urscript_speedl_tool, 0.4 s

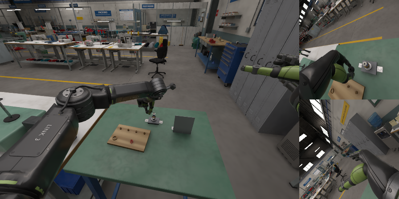R 292 90 306, -32 -2 95, 94 -11 32, 96, tips 15 -12 123, 21 106 124, 4 106 125, -13 107 122, -28 104 102. L -11 426 541, -1 100 -2, 52 -1 -86, 10, tips 15 -30 124, 15 -63 126, 7 -45 63, -10 -42 56, -22 -41 51. Base. Camera 538, 0 54 84, 100 0 0

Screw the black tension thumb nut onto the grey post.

speedl(in_tool([0.000, 0.001, -0.001, 0.00, 0.00, 0.00]), a=5) # right
rq_move(0) # right
set_thumb([0.000, 0.000, 0.000]) # right
set_index([0.000, 0.000, 0.000]) # right
set_middle([0.000, 0.000, 0.000]) # right
set_ring([0.000, 0.000, 0.000]) # right
set_little([0.000, 0.000, 0.000]) # right
speedl(in_tool([0.065, -0.009, 0.021, 0.00, -0.01, -0.06]), a=5) # left
rq_move(255) # left
set_thumb([0.000, 0.000, 0.000]) # left
set_index([0.000, 0.000, 0.000]) # left
set_middle([0.000, 0.000, 0.000]) # left
set_ring([0.000, 0.000, 0.000]) # left
set_little([0.000, 0.000, 0.000]) # left
set_base([0.000, 0.000, 0.000])
